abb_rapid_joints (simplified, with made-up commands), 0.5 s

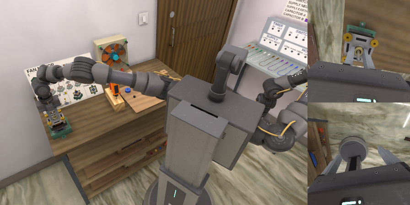R joints 127 15 -134 144 -43 -1 -156, 342 -180 914, 0 0 -100, 0 -100 0, 110. L joints 60 139 -123 57 -52 46 -92, -285 759 944, 0 1 -100, 94 -34 0, 25. Torso joints 679. Base. Camera -587 -133 1762, 61 42 -67, 58 -81 2
T_ROB_R: MoveAbsJ [126.7,15.2,-133.8,143.5,-43.4,-0.8,-156.2], v10, fine, tool0;
T_ROB_R: g_MoveTo 110.0;
T_ROB_L: MoveAbsJ [60.4,139.1,-122.6,57.3,-52.4,45.6,-92.5], v10, fine, tool0;
T_ROB_L: g_MoveTo 25.0;
Set_torso [679.0];
Set_base [0.0,0.0,0.0];

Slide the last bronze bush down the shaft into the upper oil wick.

T_ROB_R: MoveAbsJ [126.6,15.3,-133.8,143.5,-43.4,-0.8,-156.2], v10, fine, tool0;
T_ROB_L: MoveAbsJ [59.7,139.4,-122.1,57.7,-52.6,45.9,-92.4], v10, fine, tool0;
T_ROB_L: g_MoveTo 40.0;
Set_base [0.1,-0.1,0.0];
